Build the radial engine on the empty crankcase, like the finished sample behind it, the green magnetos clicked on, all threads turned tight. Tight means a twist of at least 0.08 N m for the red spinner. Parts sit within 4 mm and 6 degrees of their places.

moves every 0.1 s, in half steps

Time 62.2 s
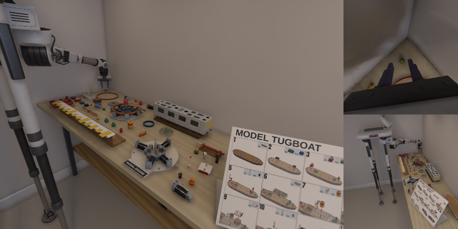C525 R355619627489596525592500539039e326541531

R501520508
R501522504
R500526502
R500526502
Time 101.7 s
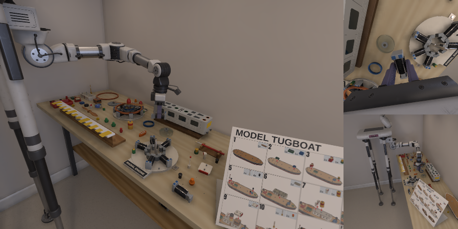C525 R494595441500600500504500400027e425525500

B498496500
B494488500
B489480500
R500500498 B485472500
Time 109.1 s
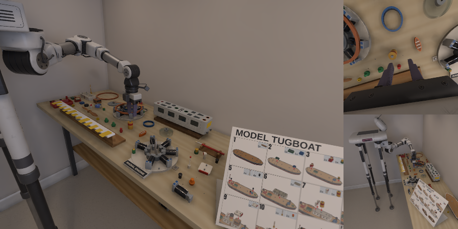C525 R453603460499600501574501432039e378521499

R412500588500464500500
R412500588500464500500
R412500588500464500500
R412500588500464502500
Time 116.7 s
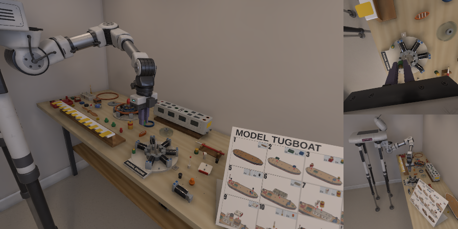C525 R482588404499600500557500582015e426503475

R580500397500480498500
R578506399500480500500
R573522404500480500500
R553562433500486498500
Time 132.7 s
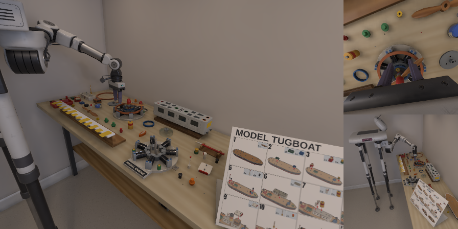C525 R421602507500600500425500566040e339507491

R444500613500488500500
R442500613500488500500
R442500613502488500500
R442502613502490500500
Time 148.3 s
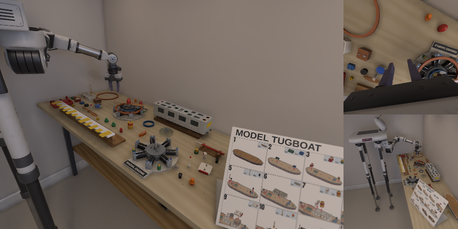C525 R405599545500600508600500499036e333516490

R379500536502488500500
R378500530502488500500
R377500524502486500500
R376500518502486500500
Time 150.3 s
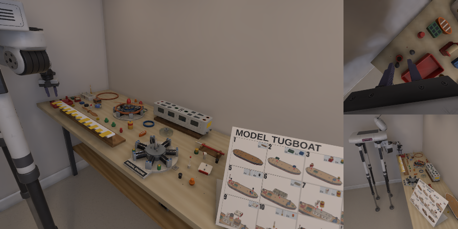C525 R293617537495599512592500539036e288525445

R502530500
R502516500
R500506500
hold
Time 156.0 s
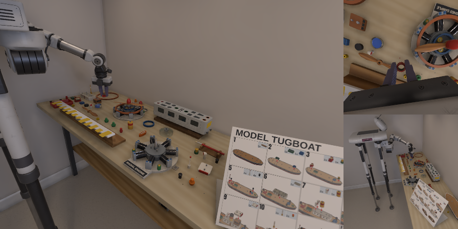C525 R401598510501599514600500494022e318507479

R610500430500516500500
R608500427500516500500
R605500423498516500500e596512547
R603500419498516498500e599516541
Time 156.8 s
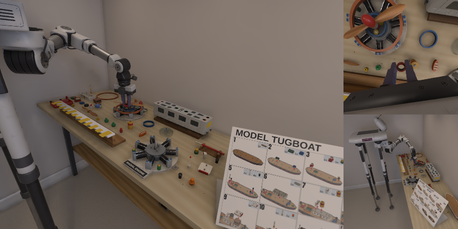C525 R443598479504599513596500473022e362512497

R589498406500516500500
R586500402498516500500
R584500399498516498500
R580500397500516498500
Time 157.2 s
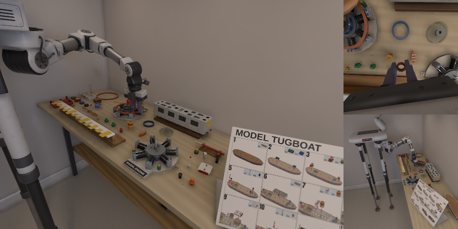C525 R462598458505599513592500462022e389514496

R577500394500516500500
R573500392500516500500
R569500389500514500500
R566500387498514500500
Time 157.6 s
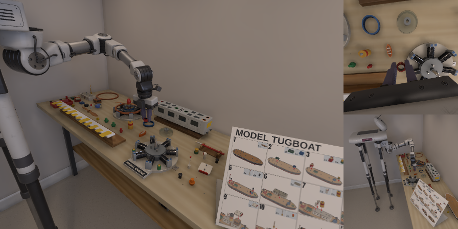C525 R481598432507599513587501450022e414516487

R561498388498516500500
R552498399500514498500e585518436
R541502413500512498500
R528508437498508500500
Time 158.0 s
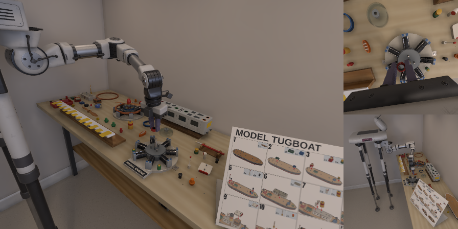C525 R491598413508599512582500443022e433519474

R516514462498506500500
R507518483
R503516496
R500510500
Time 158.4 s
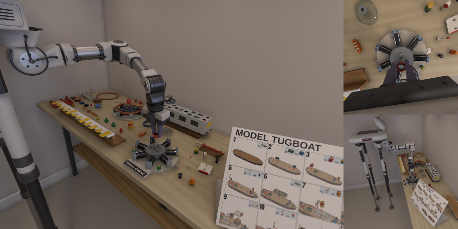C525 R494601405508599511580500440022e437522470

hold
hold
hold
hold
R500512500
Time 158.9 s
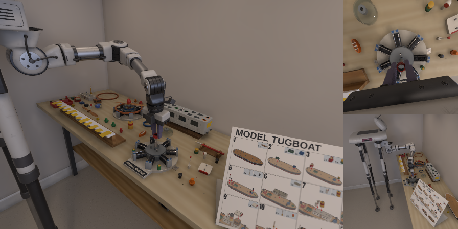C525 R494602405508599511580500440022e437522470

R500528500
R502542500491500509500
R502548502481500515500
R501542504484498512500
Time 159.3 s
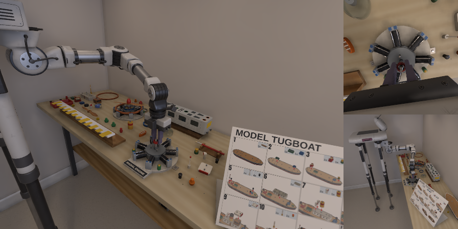C525 R495611406501600503580500440022e437528471

R502530502
R502518500
R500512500
R498508502
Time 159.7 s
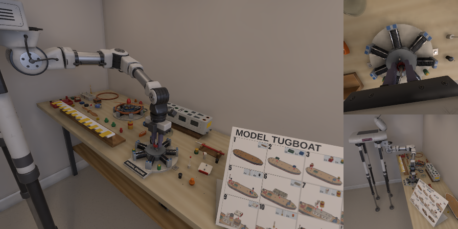C525 R495614406501600501580500440022e436532471

hold
R500500498
R503500494
R499500496
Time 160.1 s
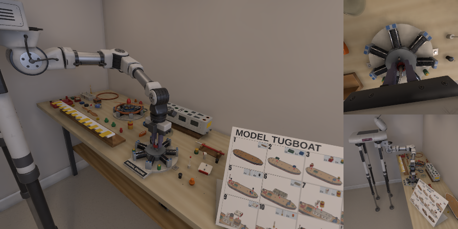C525 R495615405501600502580500440022e437532471

R494500499
R496502499
R500502498
R501502496505500497500
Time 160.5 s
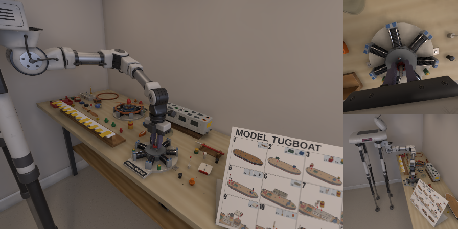C525 R494615405501600502580500440022e436532471

R498500498509500493500
R498500498512500490500
R498502498512500490500
hold
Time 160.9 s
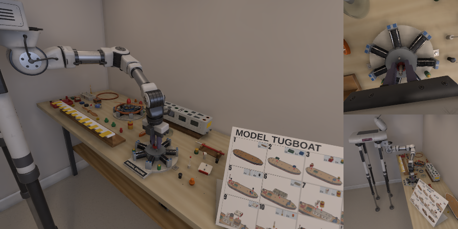C525 R494615405508599511580500440022e438529469

R498500500502500498500
hold
hold
R500502500
R502504500
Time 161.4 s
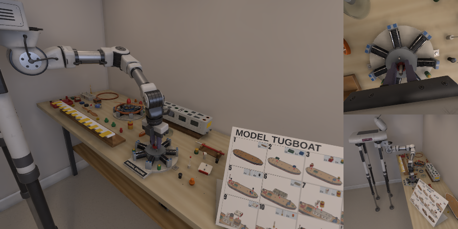C525 R494615405509599511580500440022e438529469

R502508502
R502510502
R502512500
R500508500
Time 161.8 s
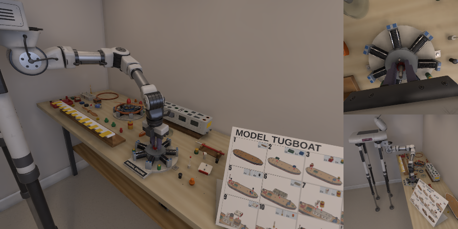C525 R494617406508599511580500440022e439530469

hold
hold
hold
R500500500500500500510
R500500500500500500507
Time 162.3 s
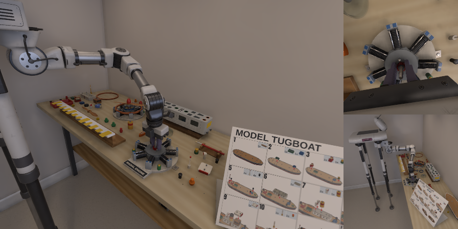C525 R494618406508599511580500440022e438530469

hold
hold
R500494500
R500480500
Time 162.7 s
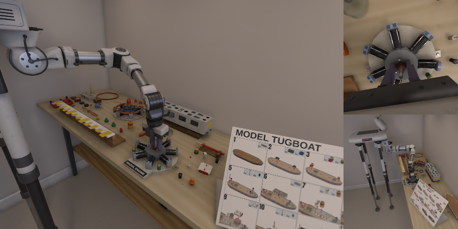C525 R494617406508599511580500440029e438530469

R500460500
R500436500
R491420509500500500509
R468414527500496502500
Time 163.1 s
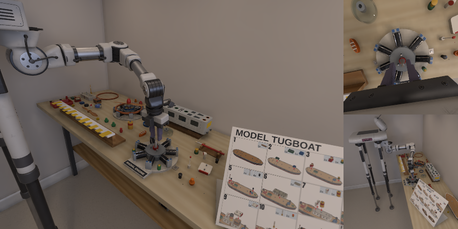C525 R493602407508599511580500440029e437523471

R442428548498492502500
R419460565498488502500
R406490575497486504500
R401500578497484504500
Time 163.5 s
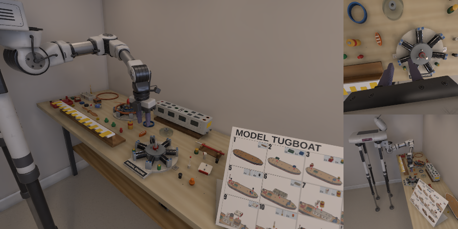C525 R475595421506599509585500448038e420515483

R399502580497484504500
R399502578497484504500e376498558
R401502578495484503500e368498547
R401502578496484501500
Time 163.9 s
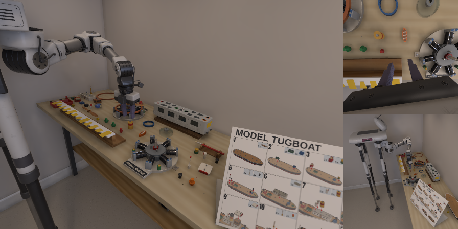C525 R457595435504600508590500457038e394514495

R401500578498486502500
R401500578497486504500
R403500576495484503500
R403502576495484503500
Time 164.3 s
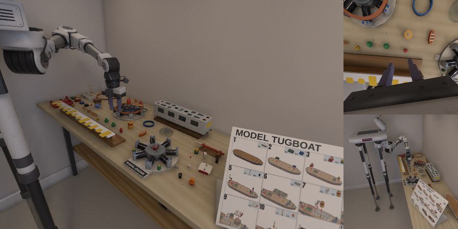C525 R433595454502600504595499469038e361511497

R401500578498486502500
R403500578498486502500
R403500578496484501500
R403504578496484501500
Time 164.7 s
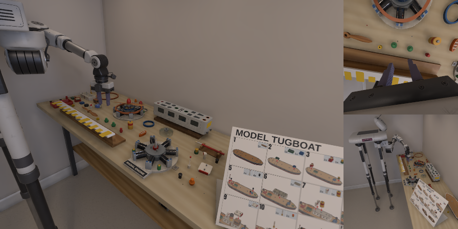C525 R414595468501600502597499478038e329509487

R408514575498486502500
R417540566498486502500
R438566551498490502500
R468584527498494502500
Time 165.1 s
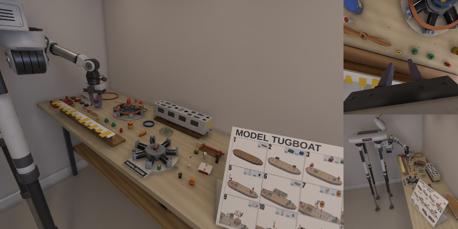C525 R396605483500600500599500487038e312512475

R490584511e500558514
R500568502e506550515
R500548500502500500500
R500530500
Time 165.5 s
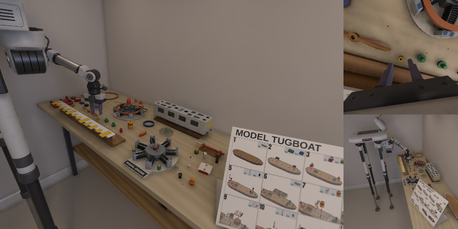C525 R395619483500600500599500488038e312522478

R502518500
hold
hold
hold
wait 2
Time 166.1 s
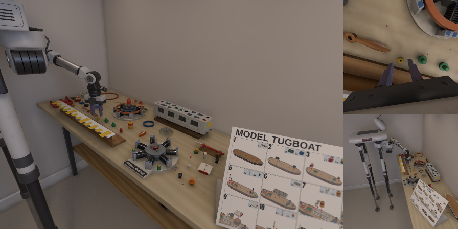C525 R395620483500600500599500488038e313524478

R500512500
R500524502
R500530502
R500530500
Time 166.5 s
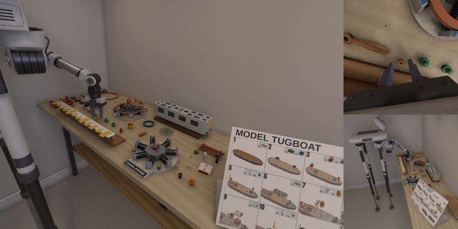C525 R395624484500600500599500488038e314526479

R500522498500500498500
R500514500
hold
hold
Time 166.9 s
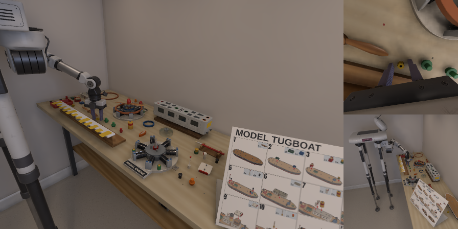C525 R395628483501600500599499488038e314528479

hold
R500500500500500500471
hold
hold
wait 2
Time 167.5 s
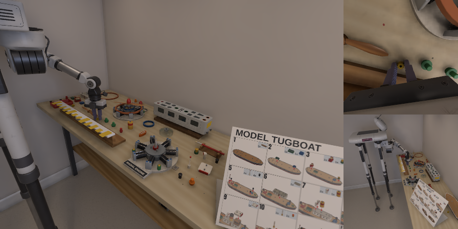C525 R395628483501600500599499488016e314528479

hold
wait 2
R500492500
R500476500
R498456500
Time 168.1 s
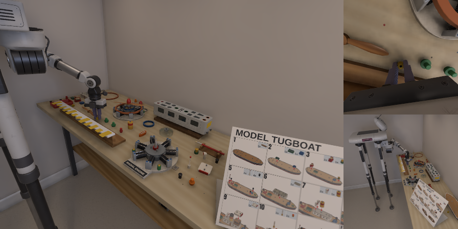C525 R395626483501600500599499488015e313527479

R498436500
R500436498e488460486
R500450500e494476489
R500472500e495484493
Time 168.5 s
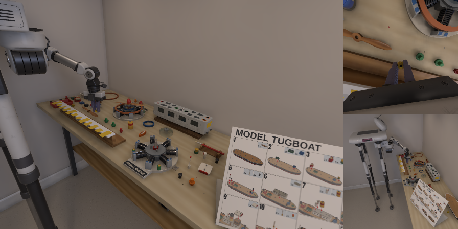C525 R395613483501600500599499488015e311519476

R500488500
R500498500
hold
hold
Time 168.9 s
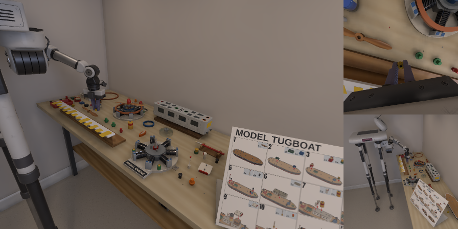C525 R395612483501600500599499488015e311518476

R500486500
R500466500
R500440500
R503424494500500502500
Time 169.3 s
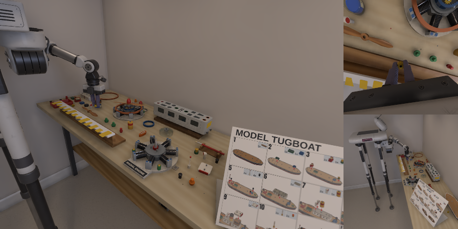C525 R395602483501600500599499488015e310513474

R526426474500496502500
R556442452500492500500
R581468433500488500500
R591490421498486500500
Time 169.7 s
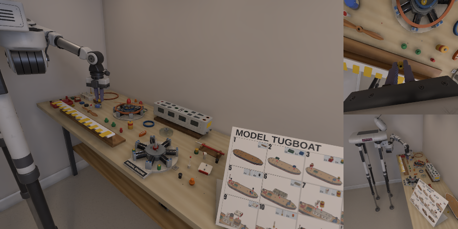C525 R408592472500600501600500495015e319506479

R595498417498486500500
R595500417498486500500e634510565
R595500417500484500500e643514556
R597502418500484500500e654510541
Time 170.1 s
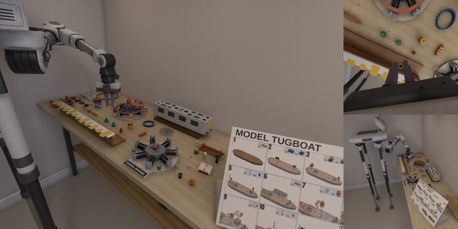C525 R429592455500600500600500506015e348507493

R597500420500486498500e652510525
R595500419500486498500
R595500417498486500500
R597500418498486500500
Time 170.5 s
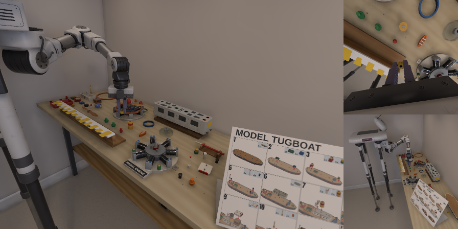C525 R450592437499600500599501516015e381509496

R597500418500484500500
R597500418500484498500
R597498418498486498500
R597498418498486498500
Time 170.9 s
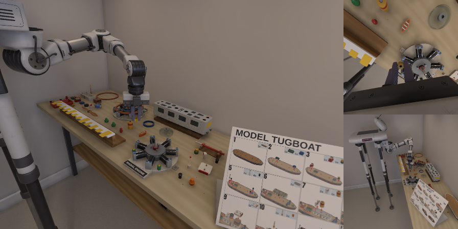C525 R471592420500600500596500527015e410511488

R595500417500486500500
R595502417500486500500
R595508421500486498500
R586522428500488498500
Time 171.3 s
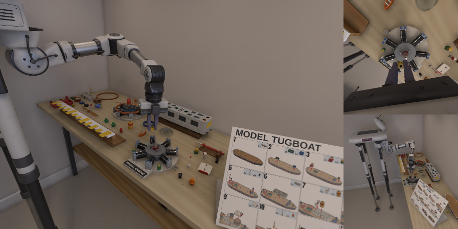C525 R491593403500600500593500537015e433514473

R553552455498492498500
R521576483
R504574501
R500556502
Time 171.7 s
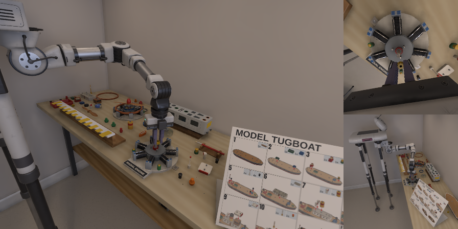C525 R496607399500600500592500539015e440522466

R500536502
R500522502
hold
R500504500
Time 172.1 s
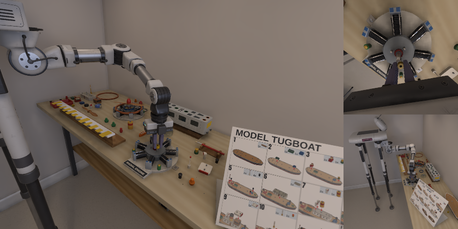C525 R496612399501600500592500539015e441525466

R500500500
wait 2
R500502502
R497504506
R497508506
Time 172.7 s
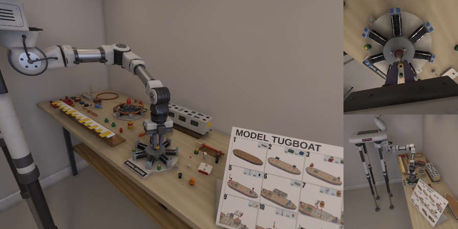C525 R495612399501600500592500539015e440526466

R498510502
R500510500
R500510500
R500512500
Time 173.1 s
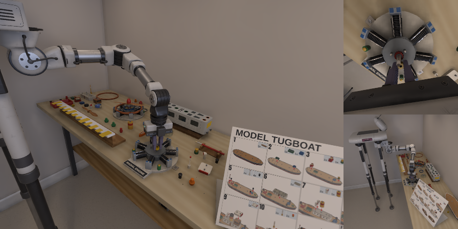C525 R495614400500600500592500539015e440527466

R500512500
R500512500
R500512500
R500512500
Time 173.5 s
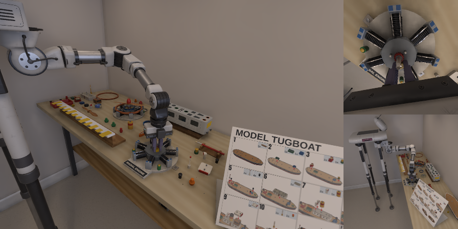C525 R495617400500600500592500539015e441528466

R500510500
hold
hold
R500502500500500502510
R500502500500500502508
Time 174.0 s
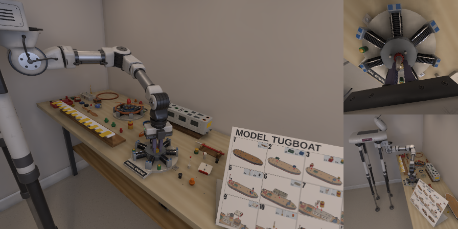C525 R495618400500600500592500539015e441529466

R500502500500500500500
hold
R500502500
R500500500
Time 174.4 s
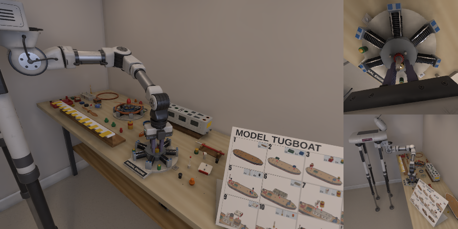C525 R495618400500600500592500539023e441529466

R500494500
R500480500
R500460500
R500434500
